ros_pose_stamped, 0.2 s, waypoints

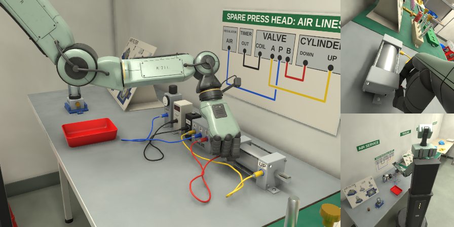R 667 180 36, 0 14 -99, 50 -86 -12, 0, tips 17 45 128, 25 66 131, 8 54 76, -13 52 67. Base. Camera 740 -624 455, -26 90 -34, 96 28 0
pose: {position: {x: 0.6675, y: 0.1795, z: 0.0363}, orientation: {x: -0.964, y: -0.258, z: -0.020, w: 0.069}}
gripper: {position: 0.0000}
thumb: {thumb_x: 0.0171, thumb_y: 0.0446, thumb_z: 0.1276}
index: {index_x: 0.0250, index_y: 0.0665, index_z: 0.1309}
middle: {middle_x: 0.0083, middle_y: 0.0544, middle_z: 0.0756}
ring: {ring_x: -0.0134, ring_y: 0.0516, ring_z: 0.0672}
base: {forward: 0.0000, left: 0.0000, turn_left: 0.000}

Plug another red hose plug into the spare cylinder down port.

pose: {position: {x: 0.6650, y: 0.1784, z: 0.0353}, orientation: {x: -0.964, y: -0.257, z: -0.015, w: 0.069}}
thumb: {thumb_x: 0.0160, thumb_y: 0.0448, thumb_z: 0.1275}
index: {index_x: 0.0246, index_y: 0.0671, index_z: 0.1310}
middle: {middle_x: 0.0083, middle_y: 0.0545, middle_z: 0.0756}
ring: {ring_x: -0.0133, ring_y: 0.0512, ring_z: 0.0674}
